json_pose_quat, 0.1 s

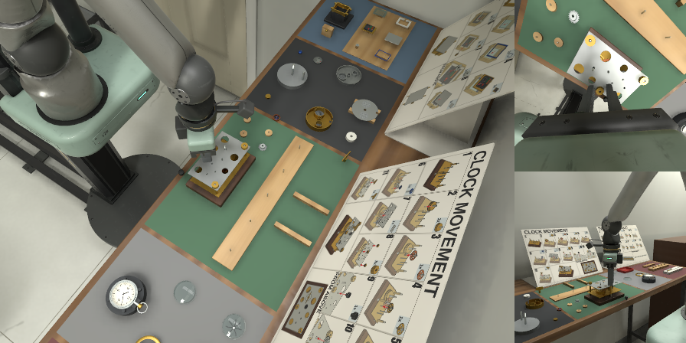R 404 39 928, -1 0 -100, 63 -77 0, 22. Base. Camera 693 -234 1586, -23 39 -89, 85 53 1
{"arm": {"position": [0.404, 0.039, 0.928], "rotation": [0.000, -0.942, -0.337, 0.003], "gripper": 0.022}, "base": [0.000, 0.000, 0.000]}

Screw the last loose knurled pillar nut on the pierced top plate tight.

{"arm": {"position": [0.403, 0.039, 0.928], "rotation": [0.001, -0.838, -0.545, 0.001]}}
